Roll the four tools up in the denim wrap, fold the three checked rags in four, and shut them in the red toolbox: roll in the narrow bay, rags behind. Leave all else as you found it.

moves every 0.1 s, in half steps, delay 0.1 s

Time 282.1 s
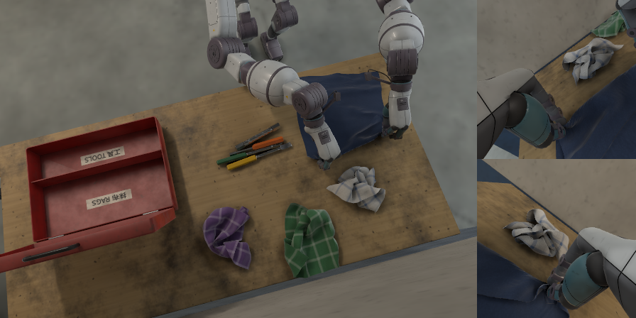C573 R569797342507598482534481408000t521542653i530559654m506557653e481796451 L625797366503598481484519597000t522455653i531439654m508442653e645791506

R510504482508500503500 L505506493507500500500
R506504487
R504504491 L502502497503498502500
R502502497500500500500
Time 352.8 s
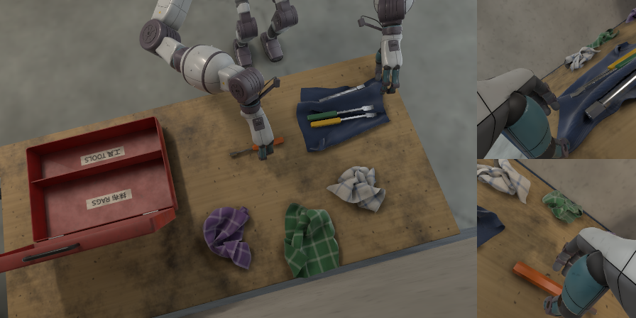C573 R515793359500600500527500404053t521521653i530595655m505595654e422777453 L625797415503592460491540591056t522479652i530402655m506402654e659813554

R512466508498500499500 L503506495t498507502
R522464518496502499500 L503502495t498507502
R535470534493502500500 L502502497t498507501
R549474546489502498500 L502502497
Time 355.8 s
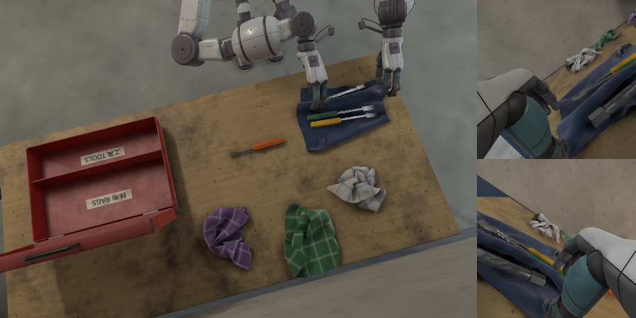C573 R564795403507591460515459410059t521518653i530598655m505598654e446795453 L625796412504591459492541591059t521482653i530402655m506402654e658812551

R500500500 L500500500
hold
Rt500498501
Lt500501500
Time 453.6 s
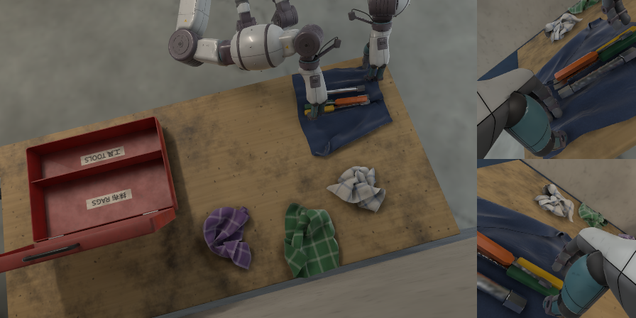C573 R561793395500600500517500401050t522523653i530593655m506593654e449778444 L615800430500600498482502598025t522465652i530420654m506419654e656809541

R496480555
R493492563
R493498566500498500500
R491508566
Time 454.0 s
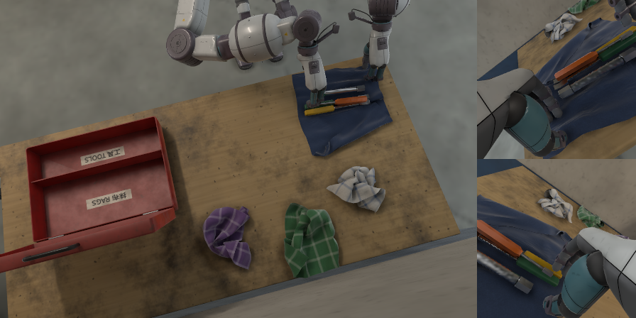C573 R559788406500600498517498402050t522523653i530593655m506593654e447777444 L615800430500600498482502598025t522465652i530420654m506419655e656809541

R490514564500500500500e486512510
R491522552
R494524537
R497528522
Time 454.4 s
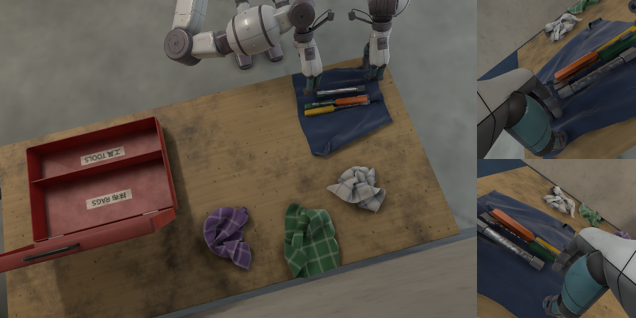C573 R557791419501600497518497402050t522523653i530593655m506593654e444780446 L615800430500600498482502598025t522466652i530420654m506419655e656809541

R498526511
R499520504
R500512500
hold
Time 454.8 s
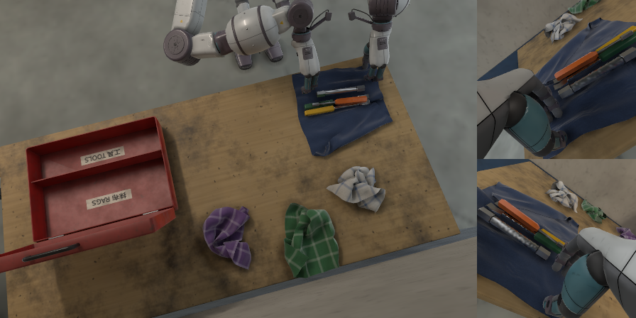C573 R556796422501600498518498402050t522523653i530593655m506593654e443783448 L615800430500600498482502598025t522466652i530420654m506419655e656809541

R500502500
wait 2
Rt500503500i500498500m500499500
R501504498t500506500i500495500m500495500
R500506500
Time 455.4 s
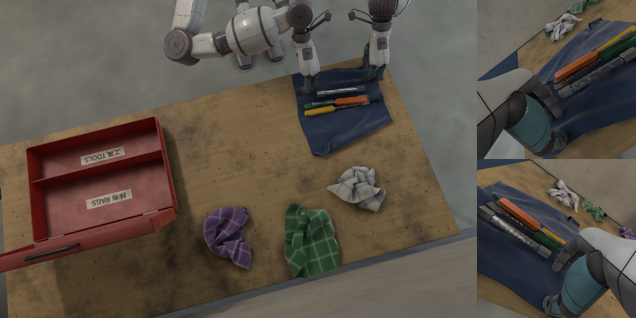C573 R557796422501600498518498402048t522524653i530592655m506593654e443783448 L615800430500600498482502598025t522465652i530420654m506419654e656809541

R500510500499500502500i500496500m500495500
R500512500t500504499m500499500
R500514500t499500500m500499500
R500510500
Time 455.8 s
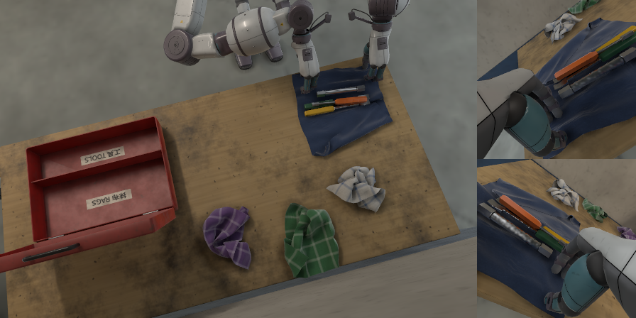C573 R557798422500600497518498402037t522530653i530587655m506588654e442784448 L615800430500600498482502598025t522465652i530420654m506419654e656809541

R500508500
R500502500 L500500500
R500500500t500498500
hold
hold
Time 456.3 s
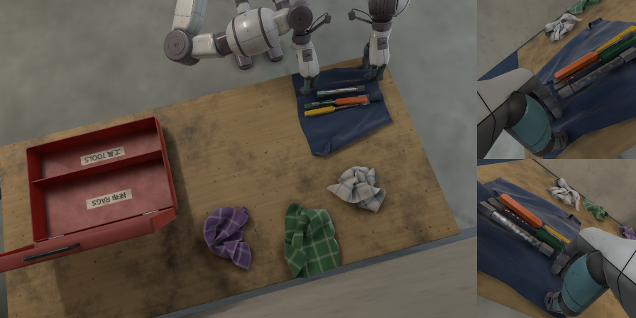C573 R557799422500600498518498402038t521529653i530587654m506587654e442784449 L615800430500600498482502598027t522467653i530420654m506419655e656809541

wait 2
R500502500
R500504500t500499501 L500504500
R500506500 L500506500
hold
L501508498
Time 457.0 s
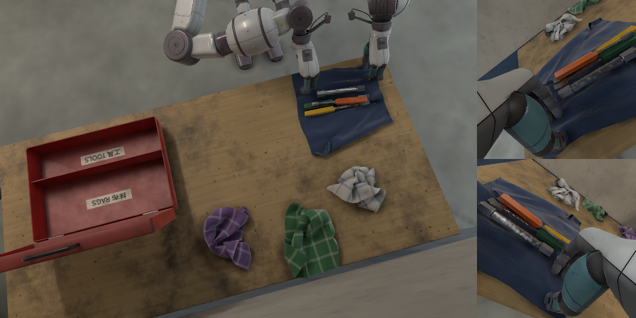C573 R557799422500600498518498402037t521529653i530587654m506587654e442784449 L615800430500600497482503598026t522466652i530420654m506419655e656809541

hold
hold
Rt500498500
Rt500497500
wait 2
R501506498t500501500i500498500m500498500 Lt500498500i500502500m500501500
R501506496t500504500i500495500m500495500 L499506497t501488498i500508498m500505499
R502506494 L501506496t502477494i500515496m500508497
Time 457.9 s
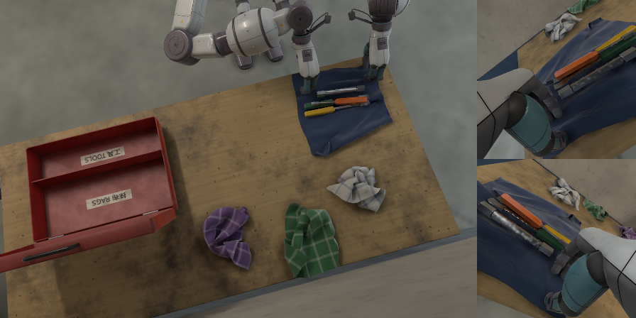C573 R557799422500600498518498402036t521529653i530586655m506586654e442785449 L615800430500600498482502598025t522466652i530421654m506420654e656809541

R500506493t500505500i500495500m500495500 L502506494t503471491i500518494m501510496
R501506491t500505500i500495500m500495500 L502504494t502478492i499514495m501508497
R501506491t501505500i500495500 L502502494i499512496m500506499
R500506493t501505500i500495500m500495500 L502504494t502484494i499513496
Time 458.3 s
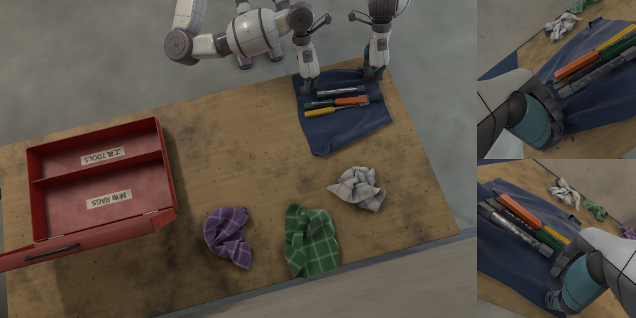C573 R557799421500600498518498402027t521533653i530579655m506580654e443784449 L615801429500600498482502598000t523449649i530430652m507431651e656809541

R500506493t501506500i500495500m500495500 L502506494t502483493i500515495m500504499
R501506491t500506500i500495500m500495500 L501508496t502481493i500516495m500504499
R501506491t500506500i500495500m500495500 L500508493t502480492i500516494m500504499
R501506491t500506500i500495500m500495500 Li499517494m500504500
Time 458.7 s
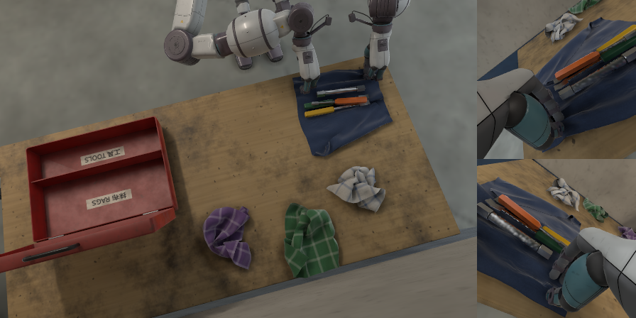C573 R557799420500600498518498402016t521537654i530573655m506574654e443784449 L615801428500600497482503598000t523450650i530431653m506434651e655809541

R501506491t500506500i500495500m500495500 L500508493t502479491
R501508491t500507499i500494500m500495500 Lt502478491i499518493m500503499
R501508491t500507499i500494500m500495500 L502508494i500518493m500503499
R501506491t500507500i500494500m500495500 L502506494t503477491
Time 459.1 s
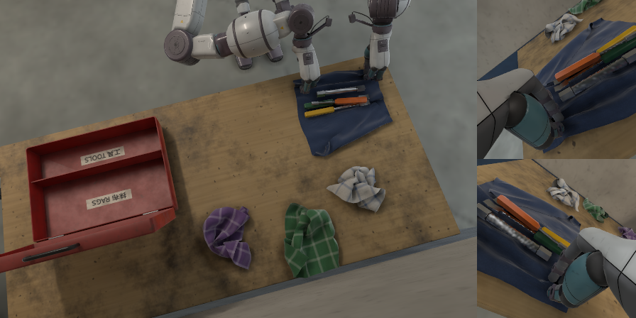C573 R557799419500600498518498402004t521543654i530567655m506568655e443784448 L615801428500600497482503598000t522450650i529432653m506437651e655809540

R502506494i500494499m500495500 Lt502476490i500519492m500503499
Rt501506500m500495500 Lt502476490m501503499
Rt501508499m500496500 L499508497t502476490m501503499
R499508497t502512496i499493497m500497498
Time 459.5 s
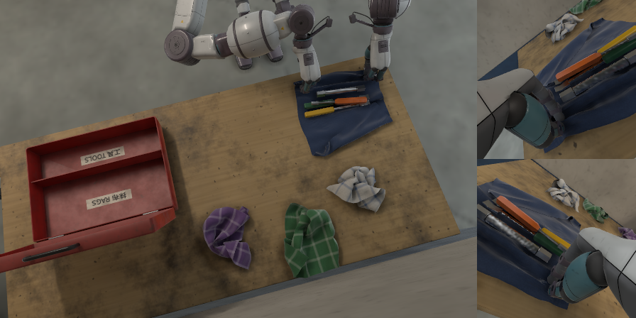C573 R557799418500600498518498402000t520546655i530563655m506563655e443784448 L616800427500600497482503598000t523450651i531432654m506437651e655809540

Rt503524491i499485494m501494496 Lt502476490
Rt505535485i498478490m501490494 L498506499i498520492m500504498
Rt505536484i498477489m501489494
Ri497478490
Lt502475489
